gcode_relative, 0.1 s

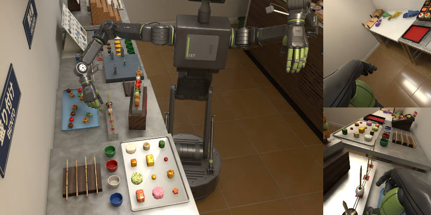R 256 -518 89, -7 41 -91, 99 17 0, 35, tips 15 13 124, 15 81 125, 7 43 73, -10 40 64, -22 39 58. L 483 288 552, 0 0 -100, -100 0 0, 96, tips 15 12 123, 21 -106 124, 4 -106 125, -13 -107 122, -28 -104 102. Base. Camera 1566 -160 1161, -78 -2 -63, -5 100 3

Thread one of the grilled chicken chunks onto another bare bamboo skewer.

T1 G91 G1 X-10.5 Y-8.9 Z-1.5 A-0.1 B-0.4 C-5.9 S34.9
T2 G91 G1 X-0.6 Y-0.2 Z0.3
